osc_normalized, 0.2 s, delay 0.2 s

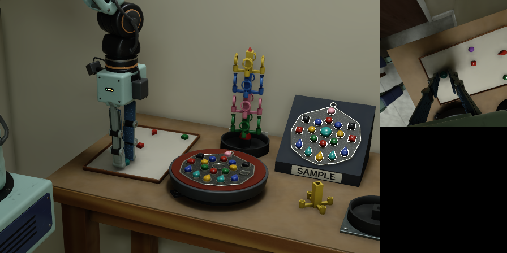R 510 -17 28, -1 -1 -100, 100 -10 -1, 29. Base. Camera -564 -524 575, 88 30 -38, 33 -94 2

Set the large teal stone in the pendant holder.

[0.000, 0.000, 0.000, 0.000, 0.000, 0.000, 0.75, 0.000, 0.000, 0.000]
